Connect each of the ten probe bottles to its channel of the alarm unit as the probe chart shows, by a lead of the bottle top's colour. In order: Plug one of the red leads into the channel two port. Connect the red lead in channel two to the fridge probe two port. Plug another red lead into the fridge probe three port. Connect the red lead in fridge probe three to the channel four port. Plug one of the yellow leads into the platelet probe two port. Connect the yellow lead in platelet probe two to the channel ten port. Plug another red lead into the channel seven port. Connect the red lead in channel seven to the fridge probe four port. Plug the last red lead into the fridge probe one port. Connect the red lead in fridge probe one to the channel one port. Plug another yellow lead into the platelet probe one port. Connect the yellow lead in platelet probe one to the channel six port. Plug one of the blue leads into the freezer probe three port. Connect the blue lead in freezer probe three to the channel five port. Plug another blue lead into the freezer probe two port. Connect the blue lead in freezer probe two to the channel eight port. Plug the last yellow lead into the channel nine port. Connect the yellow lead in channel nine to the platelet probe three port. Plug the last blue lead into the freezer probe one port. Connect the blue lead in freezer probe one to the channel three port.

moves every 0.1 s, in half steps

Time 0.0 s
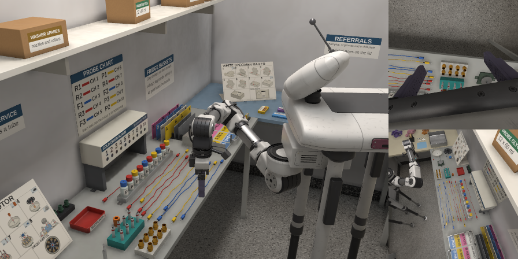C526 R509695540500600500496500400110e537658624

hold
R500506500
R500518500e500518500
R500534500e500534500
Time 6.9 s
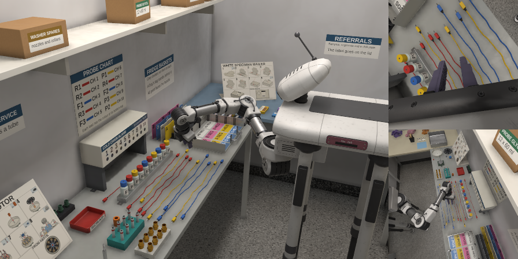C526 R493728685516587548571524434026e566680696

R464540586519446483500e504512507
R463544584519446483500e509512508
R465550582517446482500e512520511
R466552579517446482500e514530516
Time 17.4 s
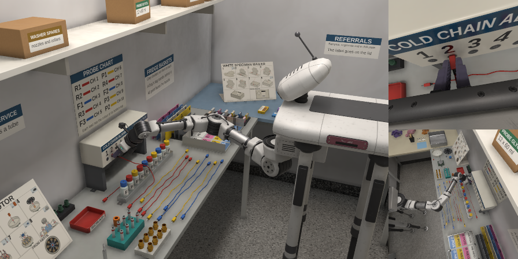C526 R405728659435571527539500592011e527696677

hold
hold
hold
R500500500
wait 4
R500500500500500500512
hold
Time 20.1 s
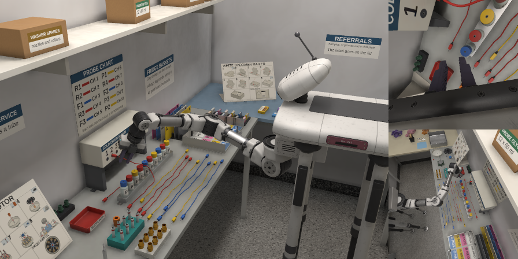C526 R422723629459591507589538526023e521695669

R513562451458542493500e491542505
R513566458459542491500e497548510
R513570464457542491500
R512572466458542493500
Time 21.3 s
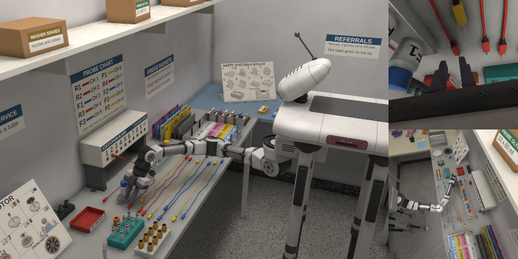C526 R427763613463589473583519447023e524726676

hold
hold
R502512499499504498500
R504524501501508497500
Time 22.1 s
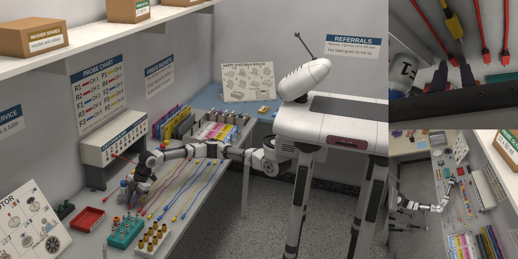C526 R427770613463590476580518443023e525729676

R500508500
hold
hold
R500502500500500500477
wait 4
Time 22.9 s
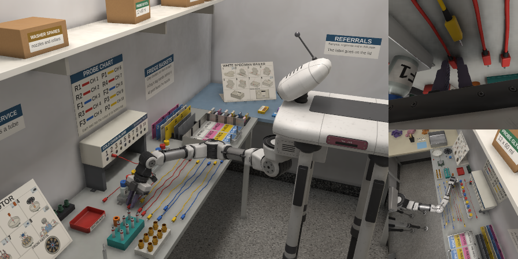C526 R427770613463589475580518443013e525730676

hold
R501486504503498501500
R503462509508494504500
R506442513519484506500e498450507
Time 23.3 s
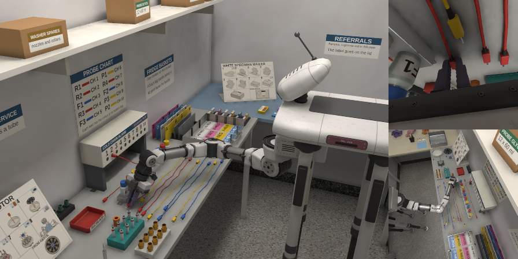C526 R428767614462590477581520445011e525728677

R510438516533474510500
R512442517542466511500
R513444521544464512500
R515444525545462514500
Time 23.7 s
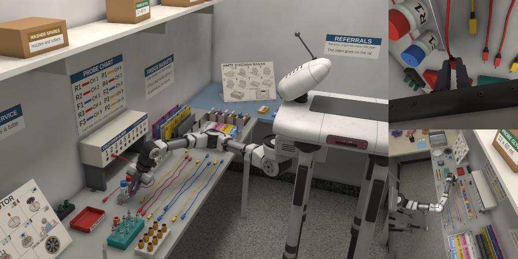C526 R430754618458591493588539473011e525715678

R518448528545462514500e518438515
R521450531545462514500
R521452531545464514500
R522454535545464514500
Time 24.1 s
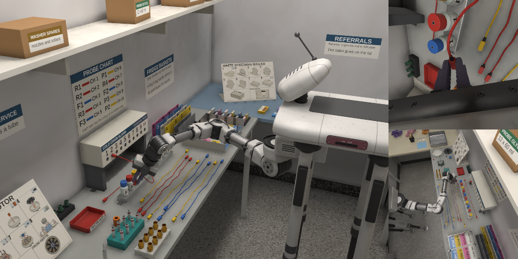C526 R434744624450586508586550509011e529703681

R523456537545462514500
R524458540545462514500
R524462540545464514500e550458529
R524466545545464514500e556458529
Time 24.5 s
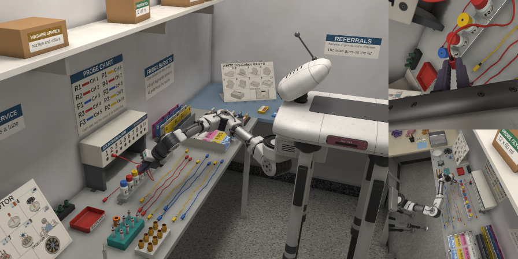C526 R439734633435574521571547553011e539693687

R522470547545464514500e564464533
R519474550543462515500e570470533
R516478554542462513500e572480532
R502484556545464514500e565488529
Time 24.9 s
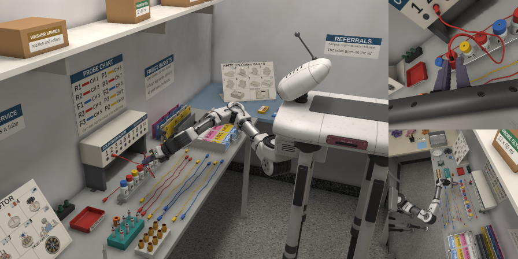C526 R444728644422559523547530583011e553687694

R485490554545464514500
R468496549542464513500
R457502548536468513500
R460512550527478510500
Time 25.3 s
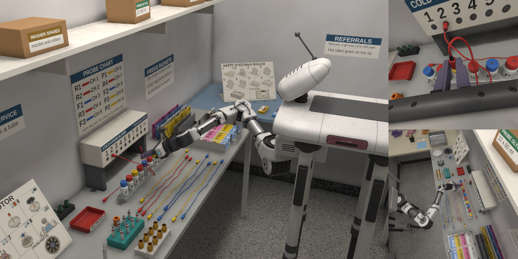C526 R439726654413546518524507597011e562687698

R471524558512490504500
R485532554
R498538537
R502532518
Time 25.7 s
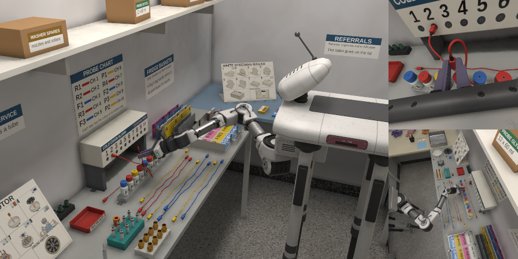C526 R434732665411542516517499599011e564692700

R503516508
hold
hold
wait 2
R499502498
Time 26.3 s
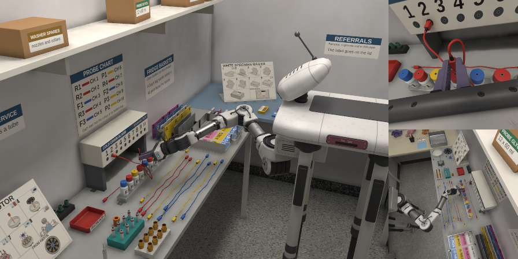C526 R435735666411542516517499599011e565694701

R497506497
R497510497
R497512497502500499500
R499512496
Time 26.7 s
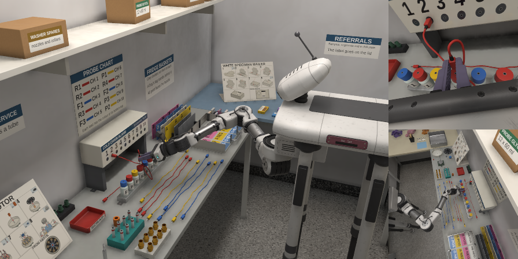C526 R434737666411542516517499599011e563695701

R499510496
R499510496
R499512498
R500512500
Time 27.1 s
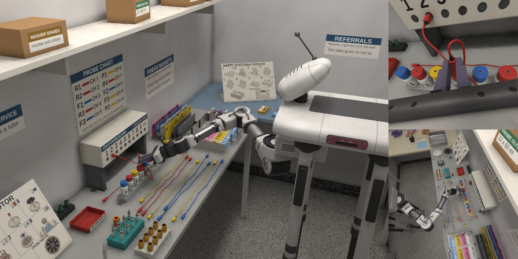C526 R434739665411542516517499599011e563697701

R500512500
R500512500
R500512500
R501514502
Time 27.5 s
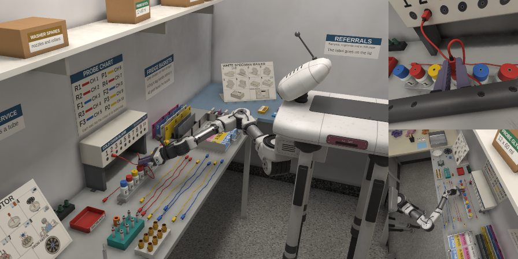C526 R434741665411542516517498599011e562699701

R501518502
R501520502
R501520502
R501524502
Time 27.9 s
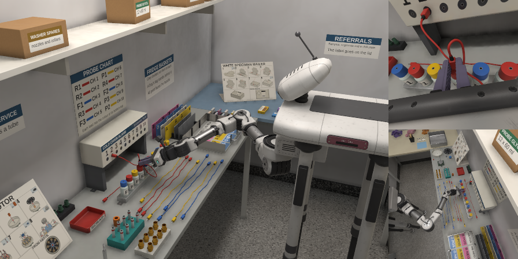C526 R434742665410541516517498599011e562701702

R501526502
R501530502
R501532502
R501536502
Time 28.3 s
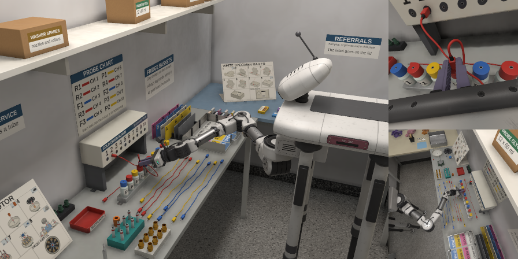C526 R434743665409539516517498599011e562703702

R496504501499500498500
hold
hold
hold
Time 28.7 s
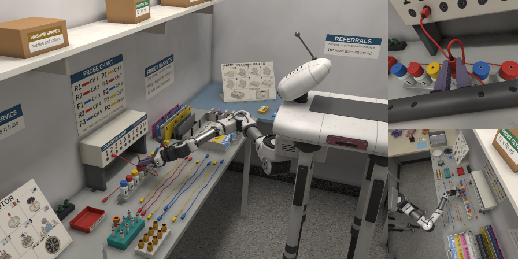C526 R434743665410539516517498599011e563703702

hold
hold
R498500501
R498496501
R498488501
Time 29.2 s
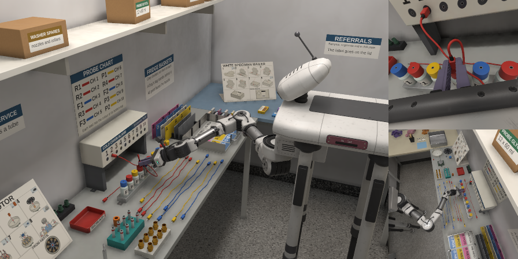C526 R434743665410540516517498599011e563702702

R498480501
R499476503
R499478504
R498486507
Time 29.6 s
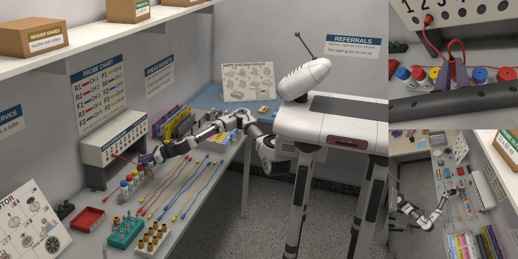C526 R433739666410540516517498599011e563699702

R501488508
R502492506
hold
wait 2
R502504495
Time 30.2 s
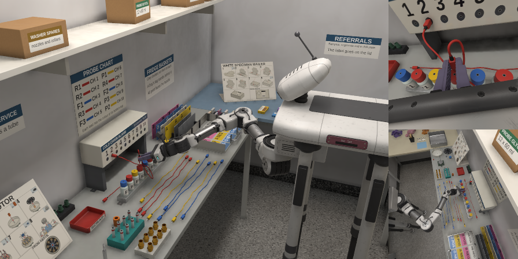C526 R434737667410540516517498599011e564697702

R502506489
R502510489
R501512496
R498508505
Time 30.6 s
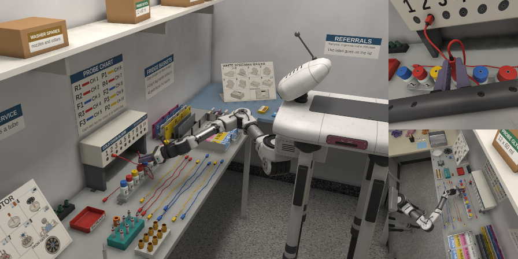C526 R434739665410540516517498599011e563699702

R495504510
R495502510
R496500508
R494498513
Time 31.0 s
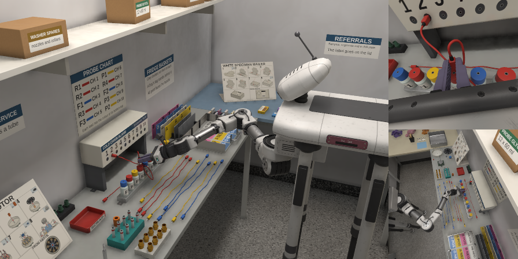C526 R433740667410540516517498599011e563699702

R491498518
R493500515
R494500508
R499498503
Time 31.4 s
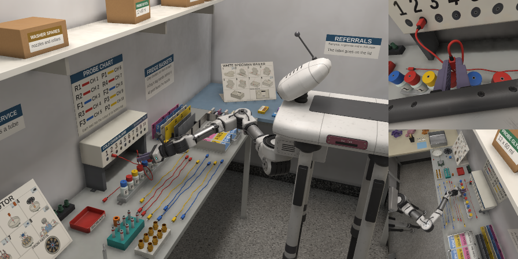C526 R432739670410540516517498599011e563699702

R504496494
R513490487
R516488484
R513492487
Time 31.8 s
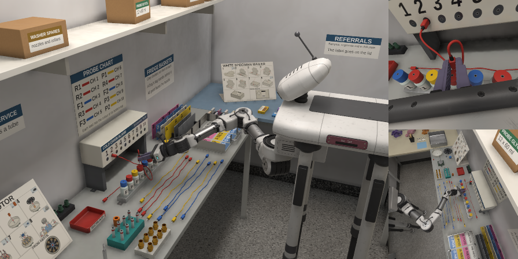C526 R434738667410540516517498599011e564698702

hold
hold
hold
R499502498
R498506494499500496500
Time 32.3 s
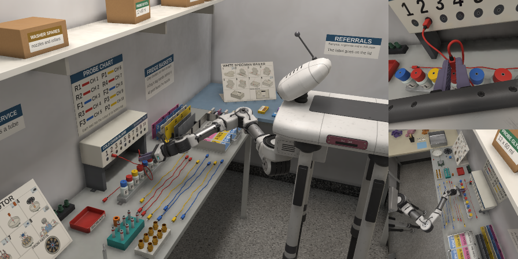C526 R434737667410540516517498599011e564698702

R497508491498500494500
R497508491498500494500
R499510496
R500510500
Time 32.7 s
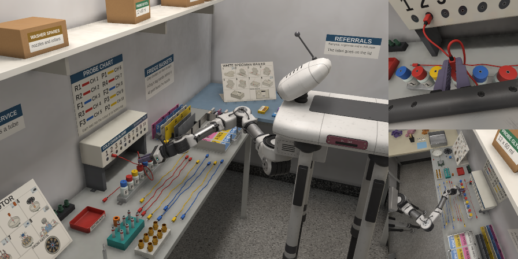C526 R434739665411543516517499599011e563696701

R500512500
R500512500
R500512500
R500514500
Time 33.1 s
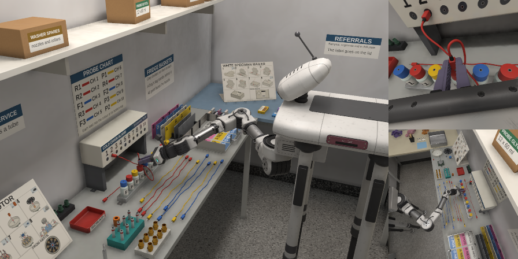C526 R434741665411542516517499599011e562698701

R500516500
R500518500
R500518500
R500522500
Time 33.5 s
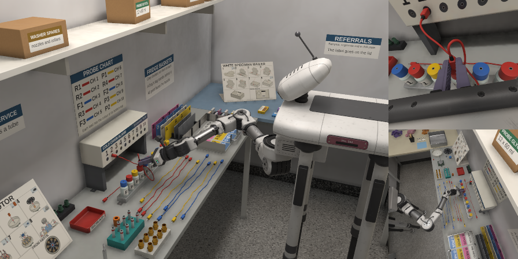C526 R434743665410541516517499599011e562700701

R500526500
R500528500
R500526500
R500530500
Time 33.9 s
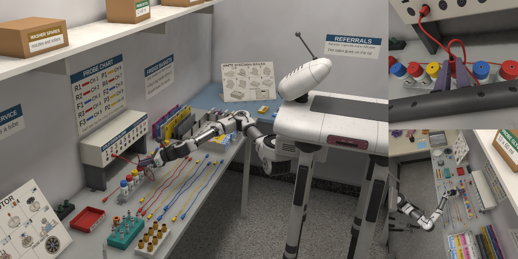C526 R434744665410540516517499599011e562702702

R500536500498500494500
R498504501499500498500
R498504501498500494500
hold
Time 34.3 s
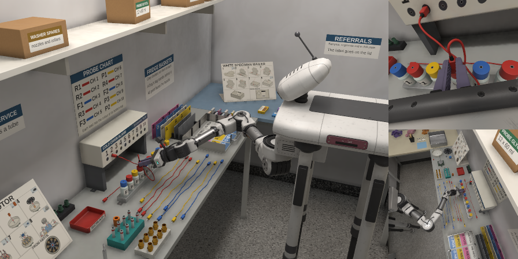C526 R434744665410541516517499599011e562702702

hold
hold
hold
R500500500500500500500
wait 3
R500500500500500500518
hold
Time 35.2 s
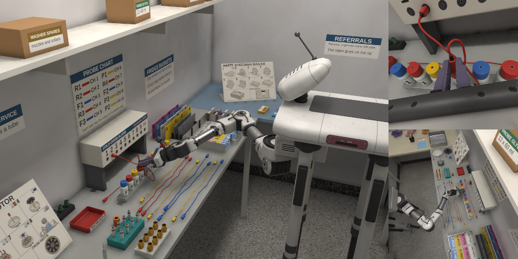C526 R434744665410541516517499599011e562702702

hold
hold
hold
hold
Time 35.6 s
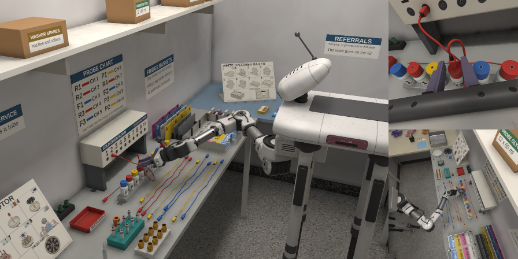C526 R434744665410541516517499599029e562702702

R504500499499500498500
R522488497499500496500
R545472495
R562460502497504499500
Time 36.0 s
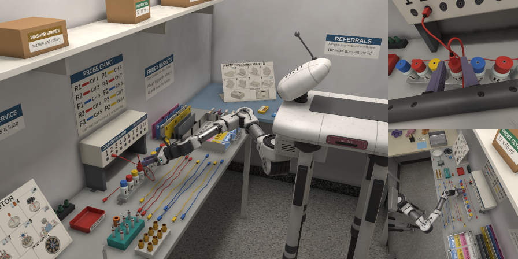C526 R440740664411543516517500598029e566698702

R565458510492508501500
R551468521480520503500
R534480531470534504500
R519490538464542506500
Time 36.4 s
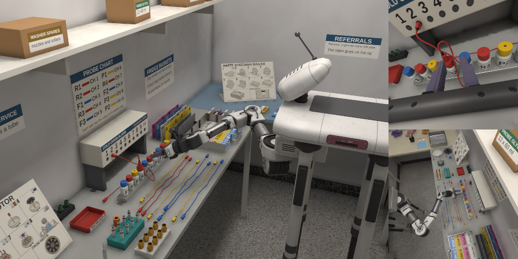C526 R450734669414544525535517592029e576696704

R512496540460544507500
R509498539460544507500
R507500540460546507500
R505500540460546507500
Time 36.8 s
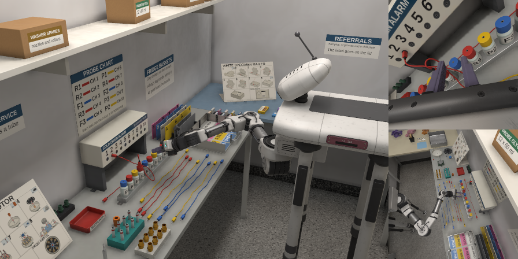C526 R452733678422549539560544567029e574704705

R505500540460544507500
R503502541460544507500
R503504539461546509500e480520496
R503504539462546513500
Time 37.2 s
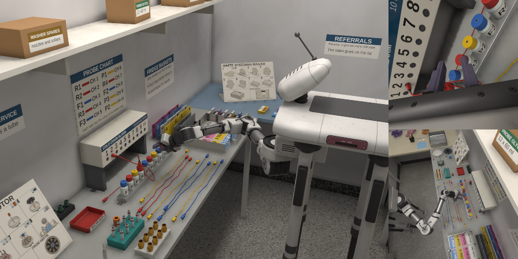C526 R453734687433557548573563528029e570710705

R503502539465546514500
R502504542465546514500
R499506540465546514500
R499506540465546514500
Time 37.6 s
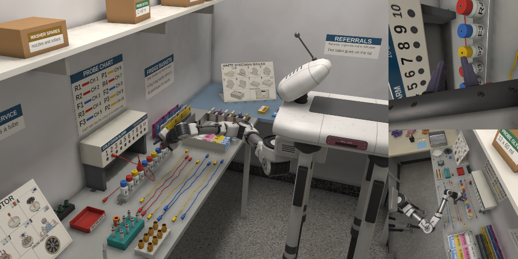C526 R453735694442562552569572490029e566717704

R501504540465546514500
R501506540465546516500
R499508540465546516500e480518492
R499506540465546516500
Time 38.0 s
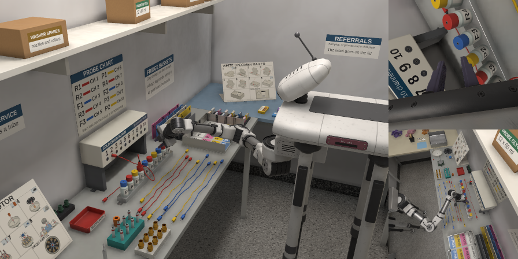C526 R453736704454571553546570445029e562722702

R498506539465548516500
R499508540467548515500
R496508539469548515500
R497508541469550515500
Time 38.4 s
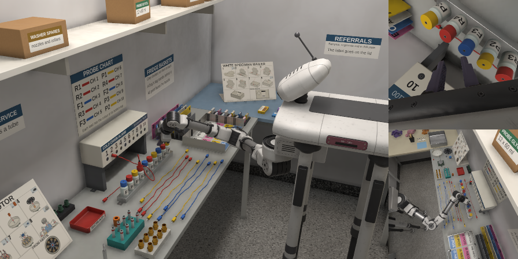C526 R453737711463578550518559421029e557726700

R496510539469550515500e479508488
R496510539470548517500e480504490
R496508539470548517500e482508489
R496512539470550517500e480504490
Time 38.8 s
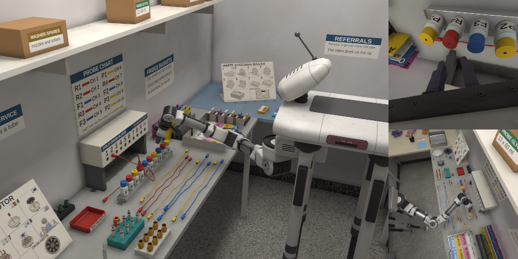C526 R452740721471586542475535410029e552728697

R496512537470550517500e477502489
R496512537472548516500e477502489
R496514537471550514500e479498488
R494514538473552513500
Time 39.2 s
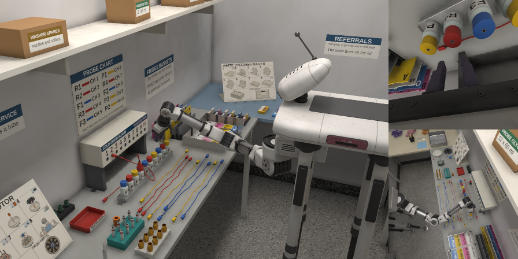C526 R451743729475591532439511421029e548728695

R493512536474552515500
R493516536474550515500
R493518536475550515500
R495520535475552515500
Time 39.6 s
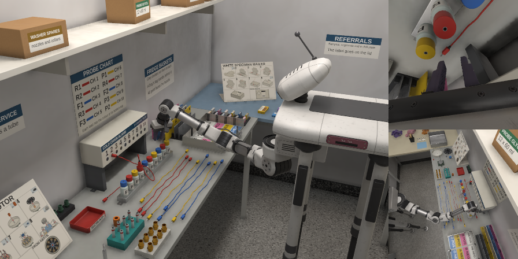C526 R450746736475594524414490450029e543726692

R495520534474552515500
R494524532474552515500
R494530532475550513500
R493546534480540511500
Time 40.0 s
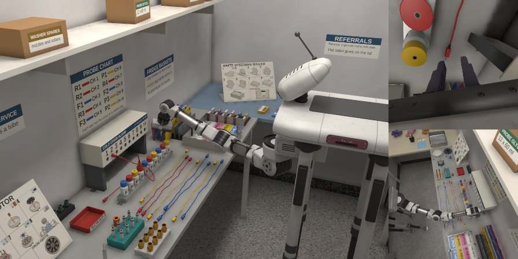C526 R449752743473595515404474489029e538724689

R493556534486528509500
R496556525493514504500
R498544513
R499526504
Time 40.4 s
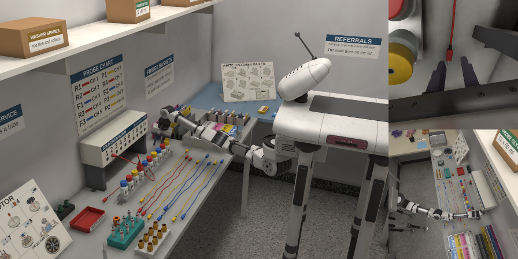C526 R448762748471595513404471499029e536725687

hold
hold
hold
R497518499501488496500
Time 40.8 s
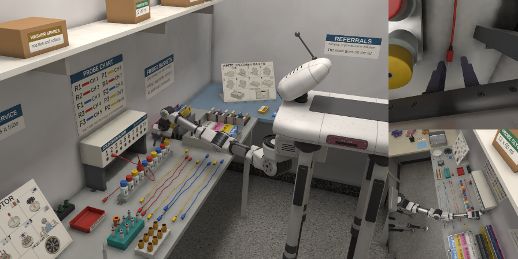C526 R448763748471595513404471498029e536726688

R497534497503476490500
R496536495502482493500
R499526498
R500514500
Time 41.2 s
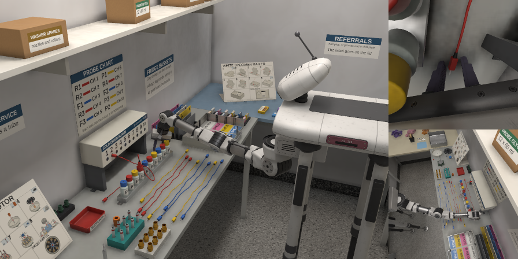C526 R447770747474596511404475487029e533724685

hold
hold
R500506500499500498471
hold
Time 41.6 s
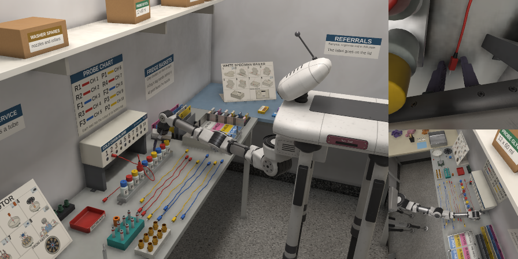C526 R447770747475596511404476487029e533724685

hold
hold
hold
hold
